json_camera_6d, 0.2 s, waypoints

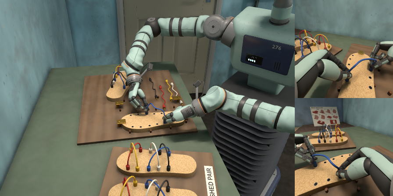R -7 44 968, 59 80 6, -57 47 -68, 0, tips 13 32 105, 15 41 104, 5 38 53. L 68 72 916, -56 24 79, 69 -38 61, 0, tips 13 -32 105, 14 -44 106, 5 -37 55. Base. Camera 632, 0 -83 -56
{"right": {"position": [-0.007, 0.044, 0.968], "rotation": [0.574, -0.370, -0.730, -0.565, 0.467, -0.680], "gripper": 0.000, "thumb": [0.013, 0.032, 0.105], "index": [0.015, 0.041, 0.104], "middle": [0.005, 0.038, 0.053]}, "left": {"position": [0.068, 0.072, 0.916], "rotation": [-0.452, -0.891, -0.046, 0.693, -0.383, 0.610], "gripper": 0.000, "thumb": [0.013, -0.032, 0.105], "index": [0.014, -0.044, 0.106], "middle": [0.005, -0.037, 0.055]}, "base": [0.000, 0.000, 0.000]}

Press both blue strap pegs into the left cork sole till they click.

{"right": {"position": [-0.007, 0.052, 0.974], "rotation": [0.575, -0.362, -0.733, -0.564, 0.474, -0.677], "gripper": 0.000, "thumb": [0.017, 0.061, 0.090], "index": [0.020, 0.018, 0.090], "middle": [0.005, 0.038, 0.053]}, "left": {"position": [0.066, 0.086, 0.923], "rotation": [-0.459, -0.887, -0.043, 0.692, -0.388, 0.609], "gripper": 0.000, "thumb": [0.016, -0.064, 0.089], "index": [0.020, -0.014, 0.088], "middle": [0.006, -0.037, 0.053]}, "base": [0.000, 0.000, 0.000]}
